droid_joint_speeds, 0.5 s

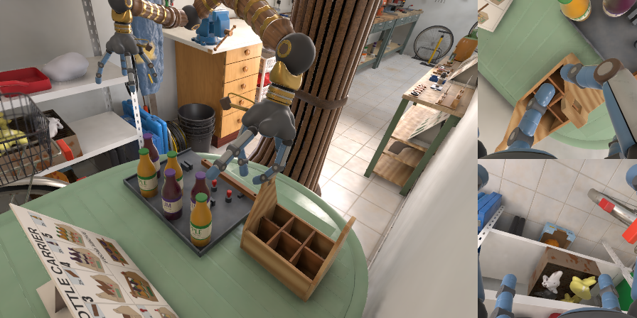R joints 57 47 -73 97 47 -102 39, 694 -333 942, 8 6 -100, 98 -21 6, 195, tips 0 -110 179, 109 0 179, 0 109 179, -109 0 179. L joints -35 84 111 112 -54 -66 10, 675 427 975, 36 10 -93, 15 -99 -5, 18, tips 0 19 179, 146 0 158, 0 -19 179, -143 0 160. Torso joints 453. Base. Camera 1031 762 1384, -54 -59 -60, -78 62 10

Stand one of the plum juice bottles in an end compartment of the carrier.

[0.00, 0.00, 0.00, 0.00, 0.00, 0.00, 0.00, 0.00, 0.000, 0.000, 0.000, 0.000, 0.000, 0.000, 0.000, 0.000, 0.000, 0.000, 0.000, 0.000, -0.32, -0.07, 0.17, -0.03, 0.39, 0.17, 0.03, 0.90, 0.000, 0.000, 0.000, 0.000, 0.000, 0.000, 0.000, 0.000, 0.000, 0.000, 0.000, 0.000, 0.002, 0.000, 0.000, 0.000]
